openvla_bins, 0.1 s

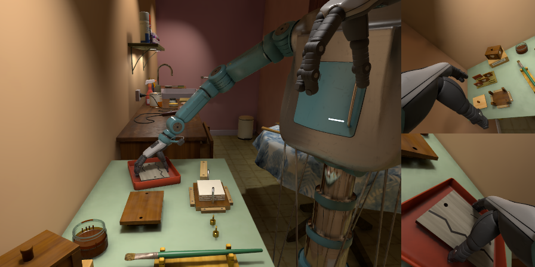R -204 165 1096, -2 97 26, -93 8 -35, 96, tips 15 -13 122, 21 113 120, 5 110 124. L 180 -69 341, -1 96 28, 88 -12 45, 96, tips 15 12 123, 21 -106 124, 4 -106 125. Base. Camera 1279, 1 -96 -28

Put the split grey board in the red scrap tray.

128 129 129 128 128 128 255 128 126 127 128 130 127 128 130 127 128 128 128 128 128 128 255 128 128 128 128 128 128 128 128 128 128 128 128
